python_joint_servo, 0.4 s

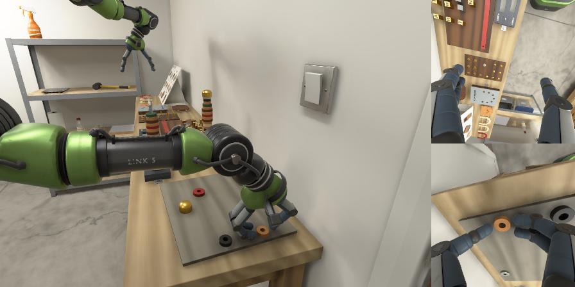R joints 5 14 72 0 -41 -168, 645 -254 13, 12 12 -99, -97 25 -9, 32, tips 0 -25 129, 12 24 130, -12 24 130. L joints 43 76 11 -29 -115 -48, 533 707 297, 0 0 -100, -100 0 0, 126, tips 0 75 145, 12 -74 147, -12 -74 147. Torso joints 780. Base. Camera 385 -601 383, 37 86 -36, 92 -40 0
right.servo_j([0.093, 0.251, 1.256, -0.002, -0.710, -2.935])
right.gripper.move(0.032)
right.move_thumb(0.000, -0.025, 0.129)
right.move_index(0.012, 0.024, 0.130)
right.move_middle(-0.012, 0.024, 0.130)
left.servo_j([0.750, 1.318, 0.184, -0.502, -2.001, -0.846])
left.gripper.move(0.126)
left.move_thumb(0.000, 0.075, 0.145)
left.move_index(0.012, -0.074, 0.147)
left.move_middle(-0.012, -0.074, 0.147)
torso.move(0.780)
base.move(0.000, 0.000, 0.000)

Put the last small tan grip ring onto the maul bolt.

right.gripper.move(0.016)
right.move_thumb(0.000, -0.016, 0.129)
right.move_index(0.012, 0.015, 0.130)
right.move_middle(-0.012, 0.015, 0.130)
